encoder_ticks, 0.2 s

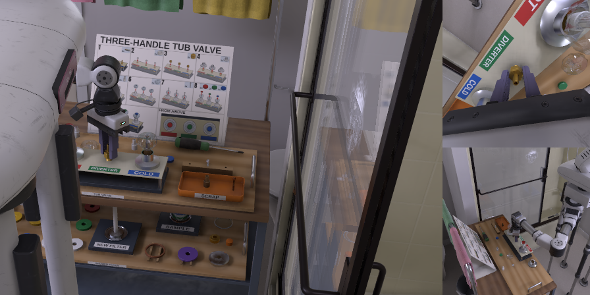R joints -32 89 90 124 91 92 133, 585 -195 932, 0 1 -100, 71 71 0, 24. Torso joints 677. Base. Camera -644 -339 1700, 85 -10 -52, -8 -99 7
1679,3058,3068,3462,3078,3090,3564,24,677,0,0,2048

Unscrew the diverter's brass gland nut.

1679,3058,3067,3462,3078,3090,3562,16,677,0,0,2048
